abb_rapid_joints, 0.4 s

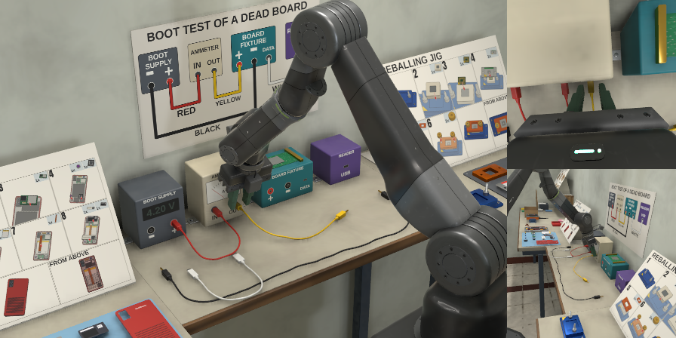R joints -10 51 83 -12 27 27, 678 25 58, 34 -4 -94, -12 -99 0, 28. Torso joints 453. Camera -571 928 968, 70 -53 -47, -61 -79 -3
MoveAbsJ [-10.2,50.9,82.9,-12.4,27.0,27.1], vmax, fine, tool0;
g_MoveTo 27.6;
Set_torso [453.4];

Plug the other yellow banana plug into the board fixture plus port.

MoveAbsJ [-10.3,48.2,84.6,-13.1,28.4,29.1], vmax, fine, tool0;
